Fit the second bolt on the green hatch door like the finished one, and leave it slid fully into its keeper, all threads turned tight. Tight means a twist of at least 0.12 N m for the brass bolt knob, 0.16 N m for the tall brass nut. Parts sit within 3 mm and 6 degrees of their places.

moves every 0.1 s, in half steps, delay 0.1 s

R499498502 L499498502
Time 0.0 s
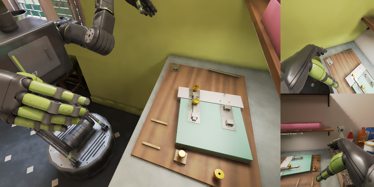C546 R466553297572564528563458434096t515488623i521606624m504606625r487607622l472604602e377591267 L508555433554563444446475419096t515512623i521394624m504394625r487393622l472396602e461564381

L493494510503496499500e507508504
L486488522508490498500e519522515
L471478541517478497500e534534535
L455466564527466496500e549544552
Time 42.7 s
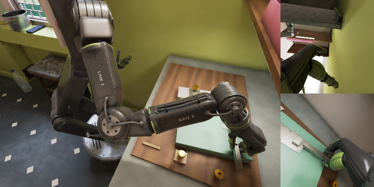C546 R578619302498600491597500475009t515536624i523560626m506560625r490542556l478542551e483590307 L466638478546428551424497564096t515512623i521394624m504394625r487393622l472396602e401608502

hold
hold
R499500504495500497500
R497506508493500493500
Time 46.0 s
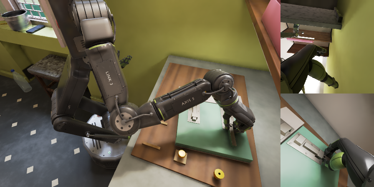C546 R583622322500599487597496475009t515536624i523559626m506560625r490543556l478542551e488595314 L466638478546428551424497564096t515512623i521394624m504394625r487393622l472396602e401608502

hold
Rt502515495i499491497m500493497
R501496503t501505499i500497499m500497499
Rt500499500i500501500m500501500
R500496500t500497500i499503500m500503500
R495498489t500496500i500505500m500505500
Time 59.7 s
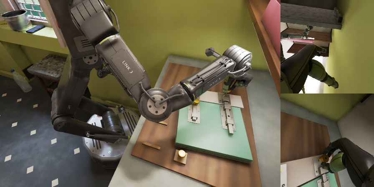C546 R595614366507600498582496557022t515526625i524564626m506563625r490540564l479539558e509583317 L467638478546428551424497564096t515512623i521394624m504394625r487393622l472396602e401608502

R499502502
hold
R499502502
R499502502t500502499
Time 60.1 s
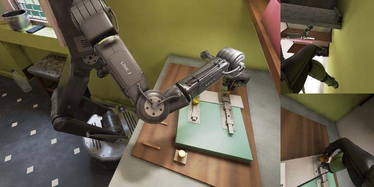C546 R595614366512599495581494558022t515526625i524564626m506563625r490540565l479539558e507584316 L466638478546428551424497564096t515512623i521394624m504394625r487393622l472396602e401608502

R499502502
hold
hold
hold
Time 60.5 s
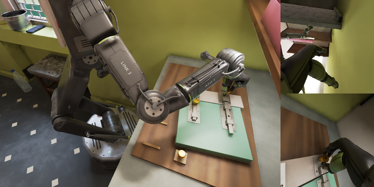C546 R595615366511599495581494558022t515526624i524564626m506563625r490540565l479539558e507584316 L466638478546428551424497564096t515512623i521394624m504394625r487393622l472396602e401608502

R499502502
R499506502
R499504502504504505500
R500500500507506512500
R501500498507506514500
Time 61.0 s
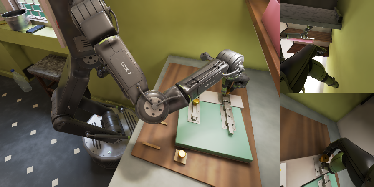C546 R595616366510599496582494557022t515526624i524564626m506563625r490540565l479539558e507585317 L466638478546428551424497564096t515512623i521394624m504394625r487393622l472396602e401608502

R501500498507512514500
R500500500504546508500
R498498499501582503500e495530526
R497498501499596502500
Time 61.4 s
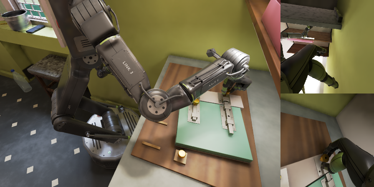C546 R595617366500600501591500541022t514526624i524564626m506563625r490540565l479539558e509585319 L467638478546428551424497564096t515512623i521394624m504394625r487393622l472396602e401608502

R497498501498600499500
R497498501498600499500
R497498501497600501500
R499498502497600501500
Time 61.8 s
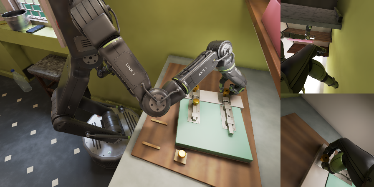C546 R595617365500600503595501469022t514526624i524564626m506563625r490540565l479539558e511593331 L466638478546428551424497564096t515512623i521394624m504394625r487393622l472396602e401608502

R498498503497592501500
R498496503497558501500
hold
hold
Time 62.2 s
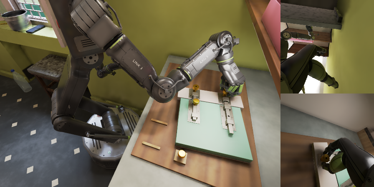C546 R595618366500600502558502419023t515526624i524564626m506564626r490540565l479539558e518595347 L467638479546428551424497564096t515512623i521394624m504394625r487393622l472396602e401608502

R496496499500500500500
R497498501i500499500m500499500
R501498503500498500500t500501500
R501498506500488500500t500499500i500501500m500501500
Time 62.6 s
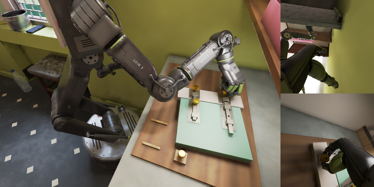C546 R594618365500600502557502418023t515526624i524564626m506564626r490540565l479539558e518595348 L467638478546428551424497564096t515512623i521394624m504394625r487393622l472396602e401608502

R499498504500454500500t500496500i500503500m500503500
R499498502500420500500t500494500i500506500m500505500
R496498499501402498500t500497500i500508499m500506499r500500501e463488408
R496496499503398499500i500505499m500504499l500500501
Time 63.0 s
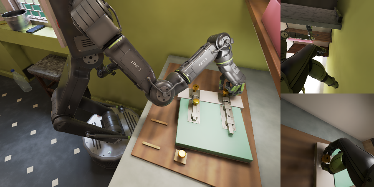C546 R595618366499600501581501441029t515523624i524567626m506568626r490540565l479539558e514595340 L467638479546428551424497564096t515512623i521394624m504394625r487393622l472396602e401608502

R497496501503400499500
R499496502503400499500
R497496501503400499500
R498496499503400499500i500499500
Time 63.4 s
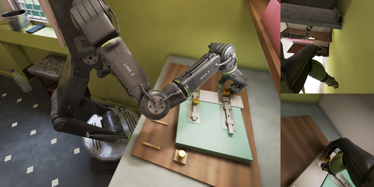C546 R594617366499600501599501515035t515522624i524572625m506571625r490540566l479539559e509589323 L466638478546428551424497564096t515512623i521394624m504394625r487393622l472396602e401608502

R498496499503402499500
R501496498503402499500
R501496498503402499500
R500496500504400498500
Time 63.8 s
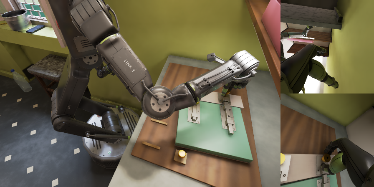C546 R594617366500600500563500578034t515522624i524571625m506571625r490540566l479539559e513581319 L466638478546428551424497564096t515512623i521394624m504394625r487393622l472396602e401608502

R499496502502398497500
R499496502501404498500
R497494501501438498500
R498496499500478500500
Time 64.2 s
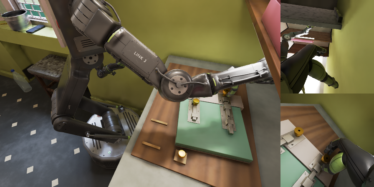C546 R594617366501600501493499600034t515522624i524571625m506572625r490540566l479539559e526575332 L467638478546428551424497564096t515512623i521394624m504394625r487393622l472396602e401608502

hold
R497498501498500499500
hold
hold
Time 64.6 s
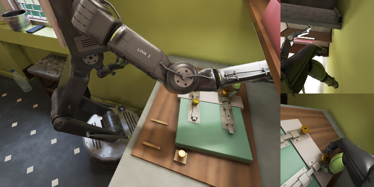C546 R594617366501600501483499599034t515522624i524571625m506572625r490540566l479539559e529573334 L467638478546428551424497564096t515512623i521394624m504394625r487393622l472396602e401608502

R500500500500504500500t500505500i500496500m500496500
R500500500498506499500i500495500
R497498501498506499500t500505500i500495500m500496500
R497498501500506500500t500504500i500497500m500496500
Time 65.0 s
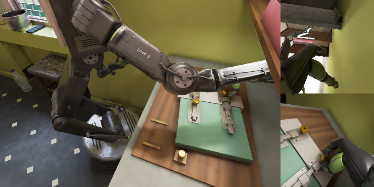C546 R594618366501600500485500599028t515526624i524568625m506569625r490540566l479539559e528573333 L467638478546428551424497564096t515512623i521394624m504394625r487393622l472396602e401608502

R499498502500506500500t501508498i499497499m500497499l500500499
R499496502500512500500t502518494i499492497m500493497r500500497l500500498
R499498502500544500500t501515495i499494498m500494497l501500497
R498498503500580500500t501514496r500500497
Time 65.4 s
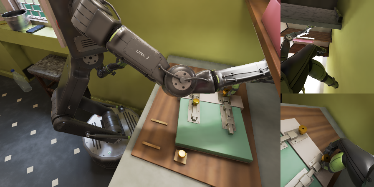C546 R594618366501600500492500600020t515530624i524564625m506565624r490540565l478539558e527574332 L467638478546428551424497564096t515512623i521394624m504394625r487393622l472396602e401608502

R498496503500596500500t501516495i499494498m500493498r500500497l501501497
R498496503500598500500t502519494i499492498m499492497r500500497
R499496504500598500500t502521493i498490497m499490496r500500497l500501498e451518465
R499496504500596500500t502519494i498491498m499490497r500500497l500500498
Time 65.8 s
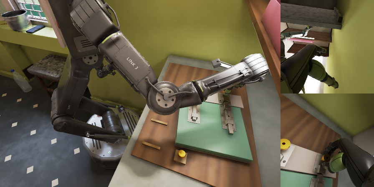C546 R594617366500600500555500583019t515531623i524563624m506566624r490540561l479540555e514580320 L466638478546428551424497564096t515512623i521394624m504394625r487393622l472396602e401608502

R501496506500596500500t502518494l500500498
R502496504500598500500t502516495i499493498m500491497r500501498l500501498e494532523
R502496501500600500500t502514496i499494498m500494498
R502496501499600502500t502511497i499496499m501495498l500501499
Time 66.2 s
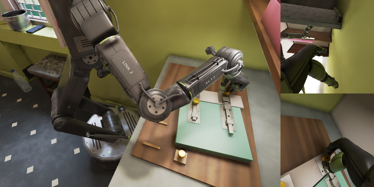C546 R594617366500600501597500526019t515530624i523563625m505565625r490540558l479540552e509586319 L466638478546428551424497564096t515512623i521394624m504394625r487393622l472396602e401608502

R502498501497600501500t501509498m500496499r499501499l500501499
R502498501497600501500t501508498i500497499
R501498498499600502500t501508498r499501499
R501498498499594502500t501507498i500498499r500502499
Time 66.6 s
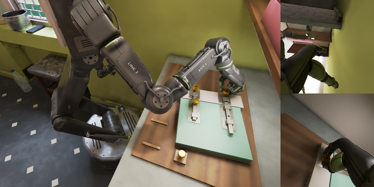C546 R595617366500600502588501453020t515530624i523563625m506565625r490542557l478542551e513593334 L466638479546428551424497564096t515512623i521394624m504394625r487393622l472396602e401608502

R500498500497560501500m500497499
R499498502497524501500
Rt501509498i499498500m500495498
Rt501510497i499497499m500494497
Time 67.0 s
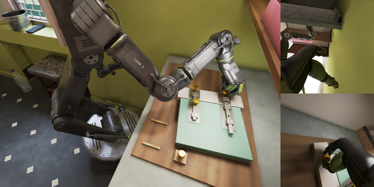C546 R595618366501600502557501418020t515530624i524563624m506566625r490543556l478542551e519594347 L467638479546428551424497564096t515512623i521394624m504394625r487393622l472396602e401608502

Rt501511497i499496499
Rm500493498
R498496499500498500500t500506499i500498500m500496499
R498498499500496500500t500501500i500499500m500499500
R498498499500476500500t500498500i500502500m500502500
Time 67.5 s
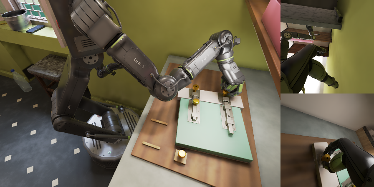C546 R595618366500600502558501418020t515530624i523563625m506566625r490543556l478542551e519594347 L467638479546428551424497564096t515512623i521394624m504394625r487393622l472396602e401608502

R497498498500438500500t500496500i500504500m500504500
R496498499502408501500t500496500i500505500m500505500
R496498499503398499500m500503500e463480408
R497496501503398499500t500498500i500503500r500499502l500499501
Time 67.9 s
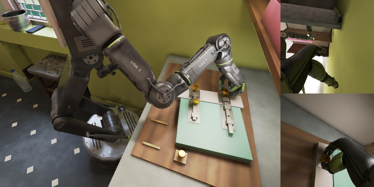C546 R595618366499600501586501449027t515526624i524567625m506569625r490543556l478542551e514594336 L467638479546428551424497564096t515512623i521394624m504394625r487393622l472396602e401608502

R497496501501398498500t500498500i500502500r500498504l501498503
R496496502501398498500t500498500i500502500r500497505l501497504
R497496501503400499500r500499506l501499505
R499496502503400499500r500500504e513454470
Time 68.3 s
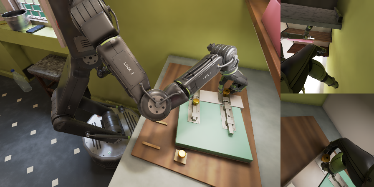C546 R594617366500600500597500523032t515524624i524570625m506571625r490541560l479540554e509586320 L466638478546428551424497564096t515512623i521394624m504394625r487393622l472396602e401608502

R500498500503402499500m500501500r500501503l500499502e526444479
R499498497503406499500r500500502l500500502
R499496497503406499500r500500502l500500502
R499498502503402499500
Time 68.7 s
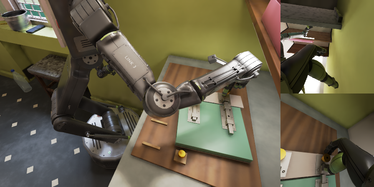C546 R594617366500600500557500582033t515523624i524571625m506571625r490541564l479539558e514576317 L466638478546428551424497564096t515512623i521394624m504394625r487393622l472396602e401608502

R502496501501402498500r500499501
R502496501501406498500
R499496502500442500500
R497496501498480499500
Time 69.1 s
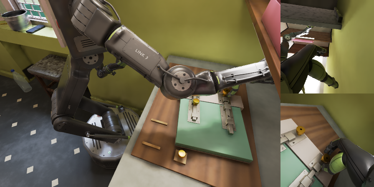C546 R594618366501600501488500599033t515523624i524571625m506572625r490540566l479539559e528572331 L467638478546428551424497564096t515512623i521394624m504394625r487393622l472396602e401608502

R497498498498496499500
hold
hold
R499498502500504500500t500504500i500497500m500495500
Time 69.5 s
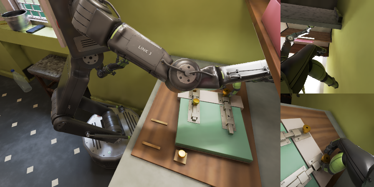C546 R594618366501600500478500598033t515523624i524571625m506572625r490540566l479539559e530571334 L467638478546428551424497564096t515512623i521394624m504394625r487393622l472396602e401608502

R499498502500506500500
R497496501500506500500t500504500i500496500m500495500
R497496501498506499500t500503500i500497500m500496500
R497498501498506499500t500499500i500501500m501500500
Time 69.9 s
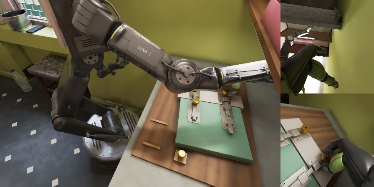C546 R594618366501600500481500598026t515526624i524568625m506567625r490540566l479539559e529571333 L467638478546428551424497564096t515512623i521394624m504394625r487393622l472396602e401608502

R497498501500512500500t501512497i499496499m500495498r500500499l500500499
R499498502500544500500t502518494i499493498m500492496r500500497l501500497
R498498503500580500500t501513497i499495499m499494498e443522431
R496496502500594500500t501514496i500495499m500493498r500500497l501501497
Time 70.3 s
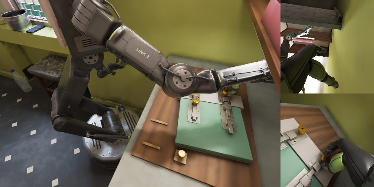C546 R595618366501600499499501600021t515529624i523565624m506565624r490540565l479539558e525573329 L467638478546428551424497564096t515512623i521394624m504394625r487393622l472396602e401608502

R496496502500596500500t502518494i499493498m500492497r500500497
R498498506500596500500t503519494i499491498m500490496l500500498e449518461
R497496508500594500500t503521493i499490497m499488495r500500497l500500498e459540492
R498496506500594500500t503523492l500500498e471544507
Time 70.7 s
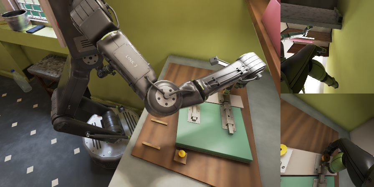C546 R594617366500600500565500576020t514530623i523564624m506565625r490540561l479540555e513577316 L466638478546428551424497564096t515512623i521394624m504394625r487393622l472396602e401608502

R502498504498596499500t503520494i499493498m499488496r500501497l500501498
R502498501498598499500t502517495i499495499m500489497l500501498
R502498501498600499500t502515496i499496499m500491498
R503498499499602502500t502512497i499496499m500492497r499501499l500501499
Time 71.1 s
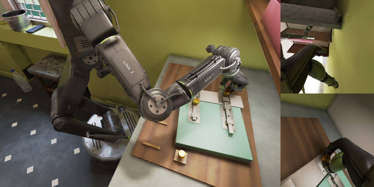C546 R594617367500600502599500516018t515531624i523563624m506565625r490541558l479541552e509585319 L466638478546428551424497564096t515512623i521394624m504394625r487393622l472396602e401608502

R503498499499602502500t501509497i499497499m500493497
R503500499497600501500t501507498i500499500m500494498
R500498500497600501500t500506499m500496499r500501499
R500498500496572502500m500495499
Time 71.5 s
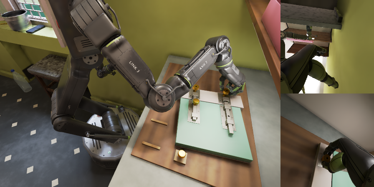C546 R595617367501600503583501444020t515529624i523563625m506565625r490541557l478542551e515592335 L466638478546428551424497564096t515512623i521394624m504394625r487393622l472396602e401608502

R499498502498530503500m500494498r500502499
R497498501499508502500t501504499i500501500m500496499r500501500
Rt501502499m500497499r500500501l501499501
Rr500499502
